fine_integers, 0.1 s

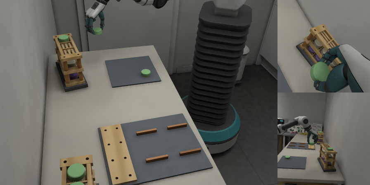R 576 -635 243, 0 0 -100, 87 -49 0, 45, tips 15 15 124, 24 75 125, 6 74 126, -10 42 56, -22 41 52. Base. Camera 1848 -2 912, -76 -24 -61, -30 95 1
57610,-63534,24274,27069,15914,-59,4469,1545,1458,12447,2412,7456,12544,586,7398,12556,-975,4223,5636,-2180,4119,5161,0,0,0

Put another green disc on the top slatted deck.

57468,-63455,24373,27073,15917,-54,2991,1636,3184,12163,2300,6618,12411,586,6462,12319,-988,4200,5626,-2127,4079,5198,322,-112,1
